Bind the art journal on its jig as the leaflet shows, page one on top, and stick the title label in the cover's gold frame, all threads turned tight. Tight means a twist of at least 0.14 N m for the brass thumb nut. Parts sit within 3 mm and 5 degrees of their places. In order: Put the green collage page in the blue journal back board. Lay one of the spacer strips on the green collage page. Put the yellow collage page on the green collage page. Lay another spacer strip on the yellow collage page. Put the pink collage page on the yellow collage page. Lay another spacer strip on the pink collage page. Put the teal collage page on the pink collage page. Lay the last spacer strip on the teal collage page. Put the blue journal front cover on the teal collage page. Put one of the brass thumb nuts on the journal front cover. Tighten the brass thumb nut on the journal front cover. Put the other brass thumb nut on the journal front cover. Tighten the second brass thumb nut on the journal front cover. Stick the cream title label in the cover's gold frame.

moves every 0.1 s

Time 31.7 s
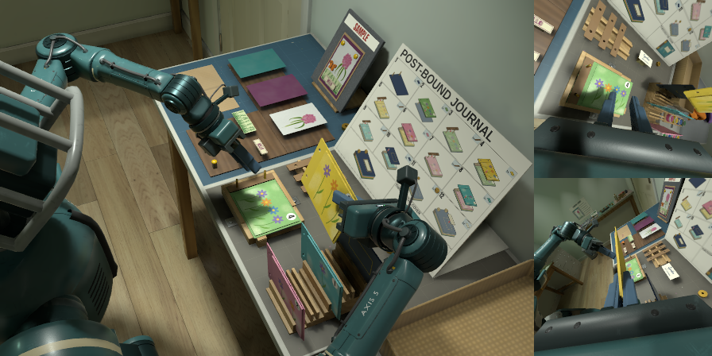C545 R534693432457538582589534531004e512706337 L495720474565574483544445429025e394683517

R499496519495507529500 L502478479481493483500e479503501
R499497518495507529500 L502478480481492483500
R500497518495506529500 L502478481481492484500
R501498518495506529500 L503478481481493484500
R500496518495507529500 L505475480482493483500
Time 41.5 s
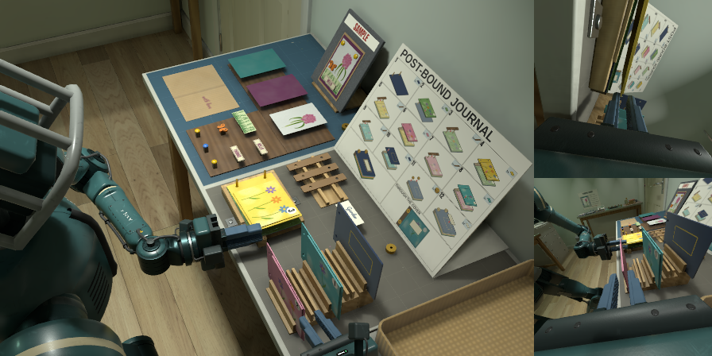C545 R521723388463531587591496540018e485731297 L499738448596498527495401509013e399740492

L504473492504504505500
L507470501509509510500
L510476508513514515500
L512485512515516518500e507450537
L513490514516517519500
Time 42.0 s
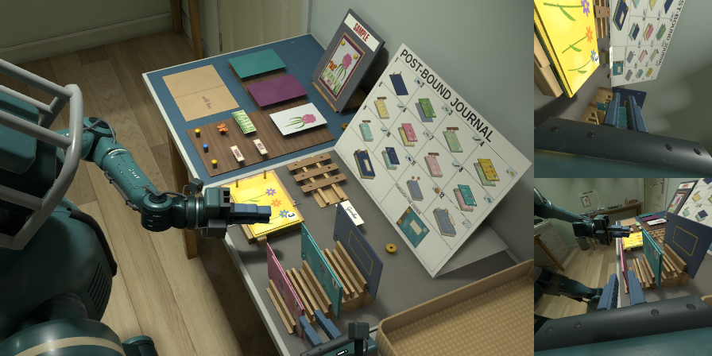C545 R521723388463531587591496540018e485731297 L504726450598517508518403487013e404727503

L514492516517517520500
L515496519517517521500
L517500522517516521500
L520504527517514522500
L522507530517513522500
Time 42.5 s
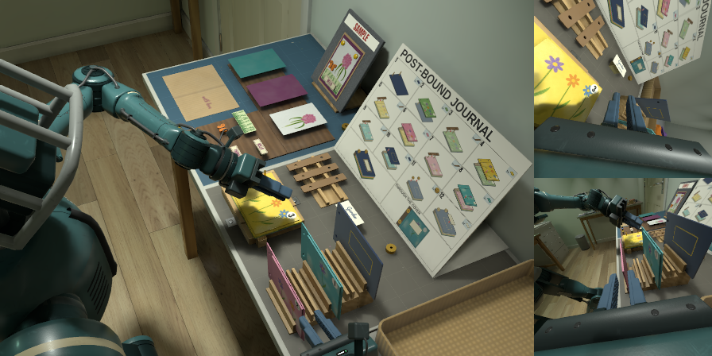C545 R521723388463531587591496540018e485731297 L513726462584553492543425450013e408699514

L523508531518512522500
L523509533519512522500
L523509534519513522500
L522509534518513522500
L522507534518513522500
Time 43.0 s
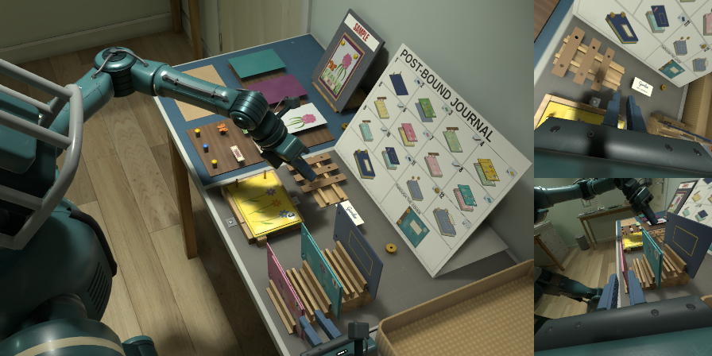C545 R521723388463531587591496540018e485731297 L526731480555584499550467420013e424685509

L522508534518512521500
L520513531517511519500
L517519527515509516500
L510520517509506509500
L504518507504502504500
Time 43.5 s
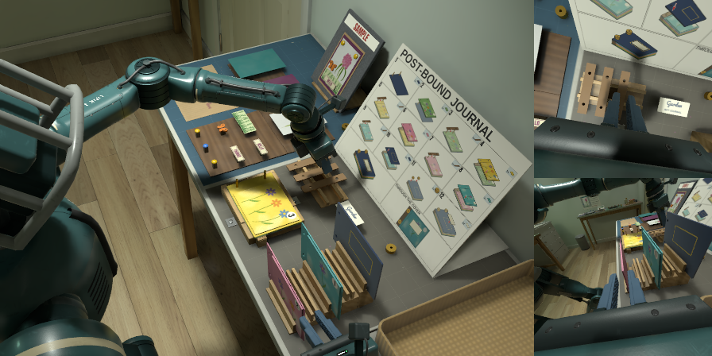C545 R521723388463531587591496540018e485731297 L534738492532594512540499408013e443683497

L500511502
L500504500
hold
hold
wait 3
L500508500499500499515
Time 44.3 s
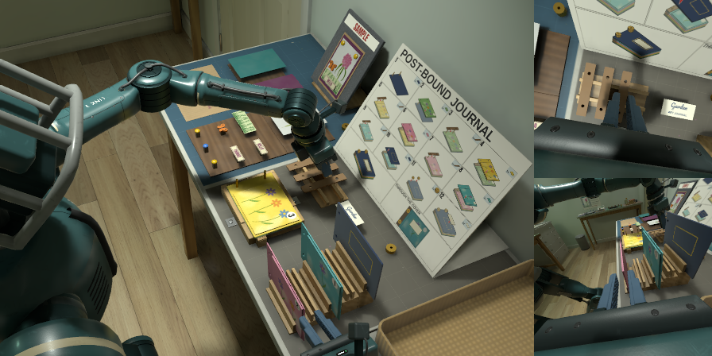C545 R521723388463531587591496540018e485731297 L535741493531594514540500408013e443684496

L500516500
L500519500
L501517500
L501514500499499500500
L500511500
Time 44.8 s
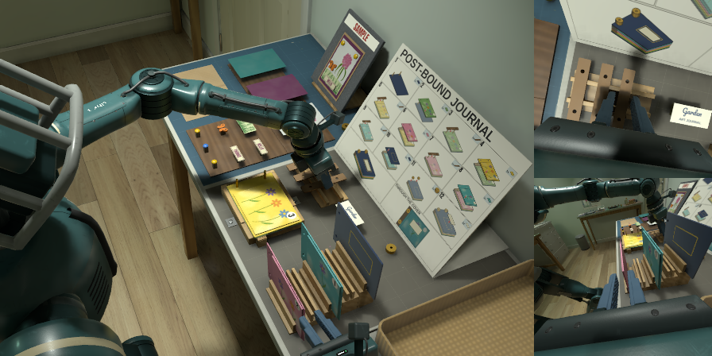C545 R521723388463531587591496540018e485731297 L535750493532594512541498409028e444689496

L500506499500500500500
hold
hold
hold
L500499500500500500472
hold
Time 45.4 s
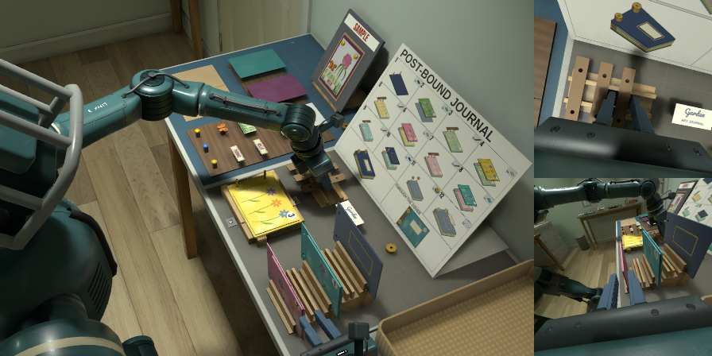C545 R521723388463531587591496540018e485731297 L535750492532594513541499409023e444690496

hold
hold
hold
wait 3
L499487500
L497474500e495484505
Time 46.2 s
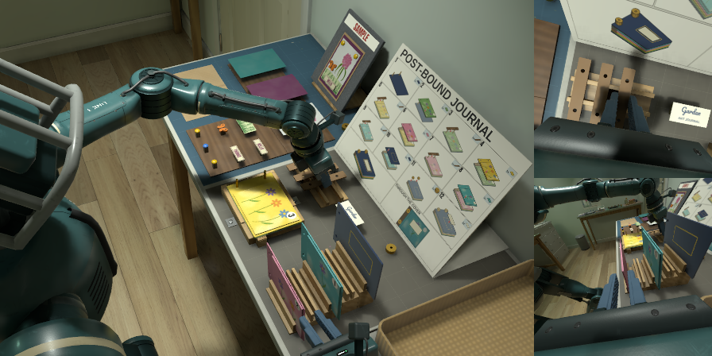C545 R521723388463531587591496540018e485731297 L534747492532594513541499409019e443689496

L485469499
L471473498
L458482497
L450492495
L446498495499500501500
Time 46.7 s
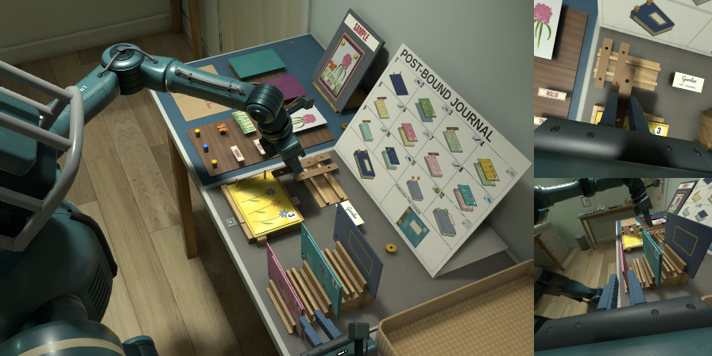C545 R521723388463531587591496540018e485732297 L518737491532594513541499409019e429682507

L446498495
L450499495e459496517
L457501496
L471506497
L485511499
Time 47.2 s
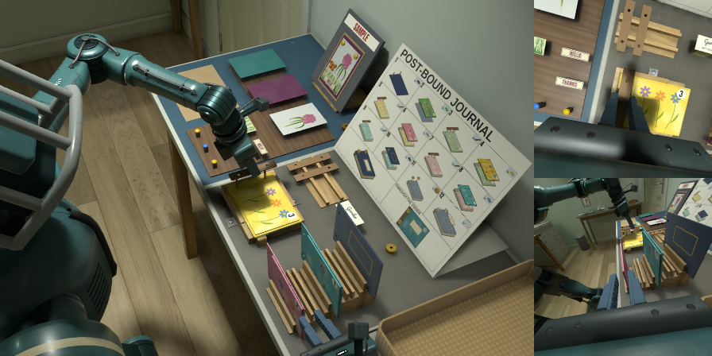C545 R521723388463531587591496540018e485731297 L494737489532594513541498409019e410681515

L495508499
hold
hold
hold
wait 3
R496505508498500499500 L501503501500501500500
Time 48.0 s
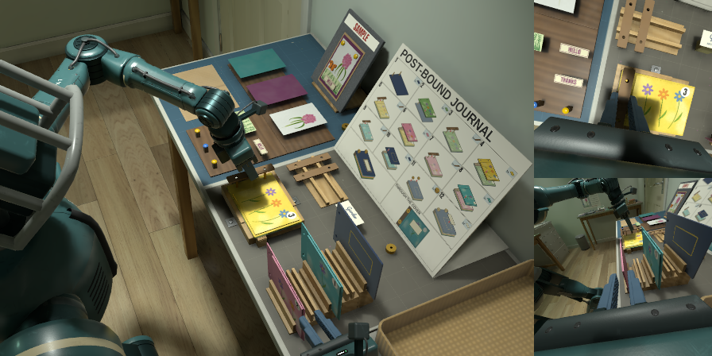C545 R521723388463531587591496540018e485731297 L493739489531594513541499409019e409682515

R493510517495500498500 L501505501
R491514522494501497500 L501506501
R490515523493501497500 L500505500
R490515523493500497500 L500503500
R491513522494500497500
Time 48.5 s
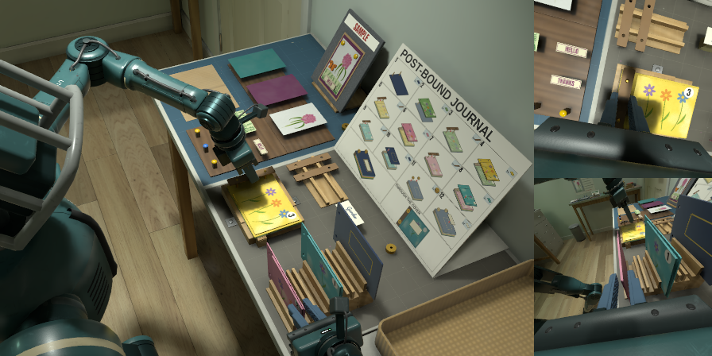C545 R517729398465541584592496540018e487732301 L493741489531594512540499408019e409683515

R493510517495501498500
R496506510497501499500
R498503505
hold
hold
